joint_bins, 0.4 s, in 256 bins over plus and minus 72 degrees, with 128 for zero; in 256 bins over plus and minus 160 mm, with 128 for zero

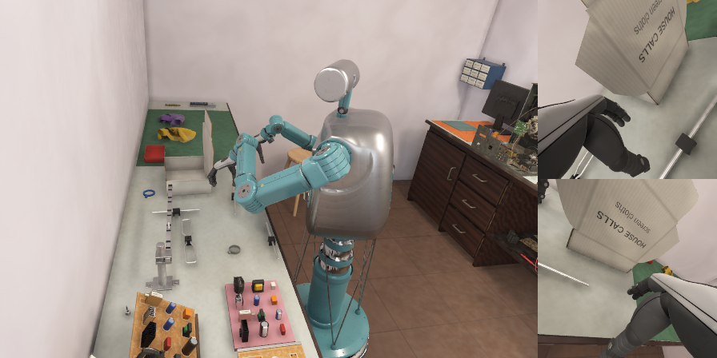R joints 25 39 -14 123 28 -88 30, 492 -282 103, 0 0 -100, 100 0 0, 96, tips 15 -12 123, 21 106 124, 4 106 125. L joints 61 7 -61 97 18 -105 71, 517 10 108, -9 -1 -100, -98 -17 9, 68, tips 15 -5 124, 21 -88 126, 4 -88 125. Torso joints 262. Base. Camera 21 1313 886, 20 -86 -47, -96 -27 9

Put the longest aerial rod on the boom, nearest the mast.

128 128 128 128 128 128 128 255 128 128 128 128 128 128 128 128 128 128 110 119 106 126 126 151 121 128 124 128 128 133 128 128 131 128 128 128 128 128
